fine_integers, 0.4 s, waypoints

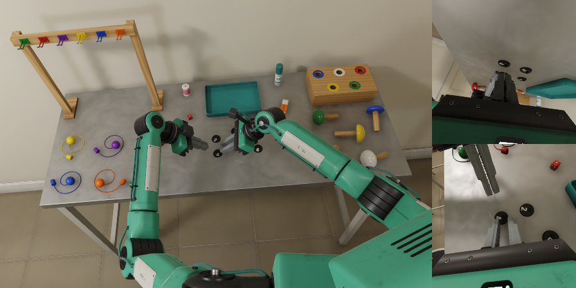R 634 284 31, 0 69 -73, 100 1 0, 16. L 622 351 57, 13 -68 -72, 96 26 -8, 2. Camera 2 202 1039, 54 9 -84, 6 -100 -7
63372,28428,3104,-17709,-17821,-7055,1606,62155,35097,5737,14828,20035,-6870,190

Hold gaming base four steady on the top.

63299,28549,2988,-17795,-17764,-7081,1606,62559,34911,4929,15927,18999,-6420,0
